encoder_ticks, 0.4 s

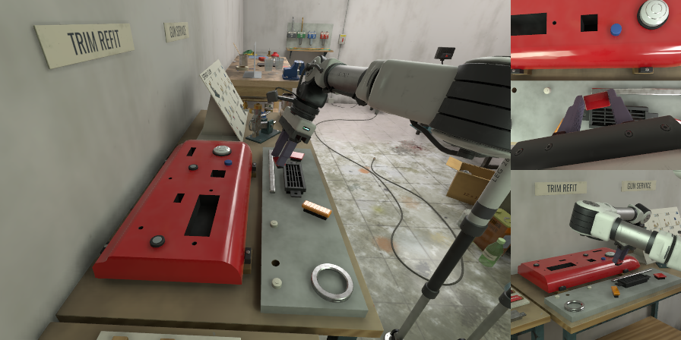R joints -41 104 89 118 100 85 -94, 732 -113 968, 38 11 -92, 27 -96 0, 41. Torso joints 634. Base. Camera 752 481 1275, 6 -86 -51, -100 -8 3
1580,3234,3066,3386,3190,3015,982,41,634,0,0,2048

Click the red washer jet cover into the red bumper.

1546,3208,3082,3234,3205,2941,1221,32,634,0,0,2048
